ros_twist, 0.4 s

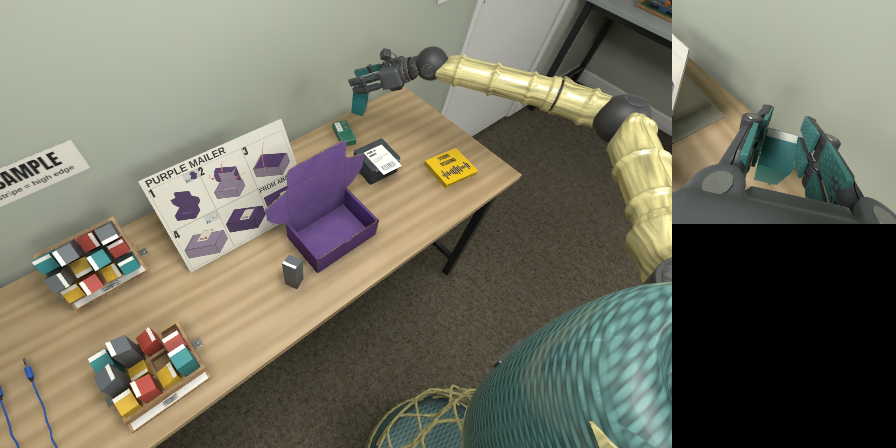R 992 -373 291, 76 41 -51, 47 -88 0, 39. Base. Camera 253 371 1053, 41 -38 -83, -64 -77 4

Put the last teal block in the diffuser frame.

twist: {linear: {x: -0.063, y: 0.204, z: 0.116}, angular: {x: 0.00, y: -0.01, z: 0.24}}
gripper: {position: 0.030}
cmd_vel: {linear: {x: 0.000, y: 0.000}, angular: {z: 0.000}}
